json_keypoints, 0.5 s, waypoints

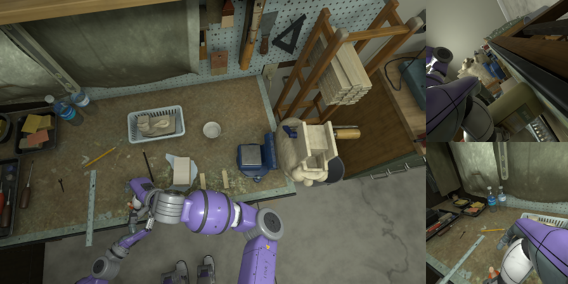R 399 63 231, -21 60 -77, 97 21 -10, 38, tips 15 10 124, 15 83 125, 6 43 74, -10 41 66. L 387 67 81, 99 -14 -3, 14 99 0, 29, tips 16 -22 124, 20 -66 126, 4 -65 125, -12 -64 121. Camera 273 -194 983, 34 -5 -94, -17 -98 -1
{"right": {"points": [424.3, -9.3, 323.3, 370.8, 56.5, 233.5, 427.6, 68.7, 227.6], "thumb": [15.2, 9.9, 124.2], "index": [14.8, 83.1, 125.4], "middle": [6.0, 43.4, 74.4], "ring": [-10.0, 40.7, 65.6]}, "left": {"points": [268.0, 83.6, 84.8, 390.2, 90.7, 80.6, 383.2, 42.4, 80.6], "thumb": [16.1, -21.5, 124.4], "index": [20.3, -65.7, 125.8], "middle": [4.2, -65.0, 125.0], "ring": [-12.3, -64.1, 120.9]}}

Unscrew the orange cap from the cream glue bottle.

{"right": {"points": [377.6, 15.3, 328.4, 365.0, 72.8, 219.9, 421.1, 57.8, 221.0], "index": [15.0, 83.2, 126.1], "middle": [5.9, 43.1, 74.5], "ring": [-10.0, 40.2, 65.1]}, "left": {"points": [268.0, 83.8, 84.4, 389.2, 83.6, 79.8, 384.3, 49.9, 79.9], "thumb": [21.9, -74.8, 97.2], "index": [19.8, -34.8, 111.8], "middle": [4.7, -48.3, 117.3], "ring": [-11.6, -56.7, 118.5]}}
